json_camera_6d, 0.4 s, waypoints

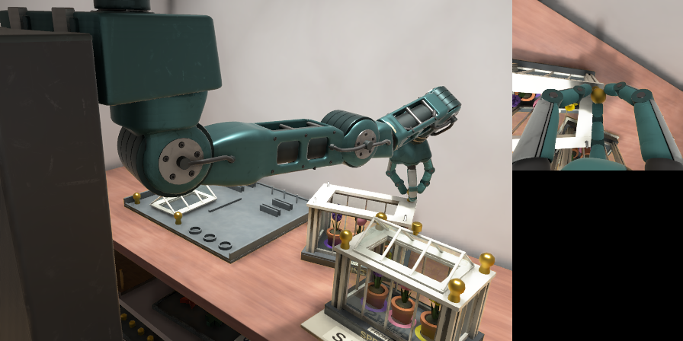R 382 50 1039, 21 86 47, 72 19 -67, 24, tips 0 -20 153, 18 10 152, -18 10 152. Base. Camera 573, 2 -94 -34
{"arm": {"position": [0.382, 0.050, 1.039], "rotation": [0.665, -0.478, 0.574, 0.716, 0.188, -0.672], "gripper": 0.024, "thumb": [0.000, -0.020, 0.153], "index": [0.018, 0.010, 0.152], "middle": [-0.018, 0.010, 0.152]}, "base": [0.000, 0.000, 0.000]}

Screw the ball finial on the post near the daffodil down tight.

{"arm": {"position": [0.382, 0.049, 1.039], "rotation": [0.788, -0.429, 0.442, 0.568, 0.228, -0.791], "gripper": 0.020, "thumb": [0.000, -0.017, 0.152], "index": [0.015, 0.009, 0.152], "middle": [-0.014, 0.008, 0.153]}, "base": [0.000, 0.000, 0.001]}
